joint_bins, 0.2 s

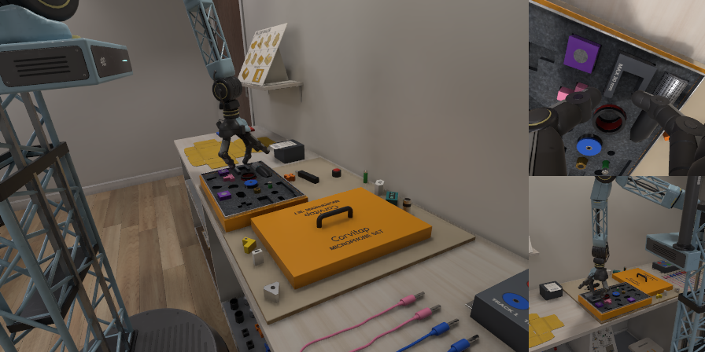R joints -55 64 -15 115 90 13 -69, 459 349 855, 2 1 -100, 88 47 3, 38, tips 0 -32 176, 30 123 159, 0 29 177, -30 123 158. Torso joints 758. Base. Camera 353 -745 1242, 17 91 -39, 97 -22 -9

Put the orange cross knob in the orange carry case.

139 133 117 111 89 142 83 61 128 128 128 128 128 128 128 127 128 128 128 129 129 128 128 128
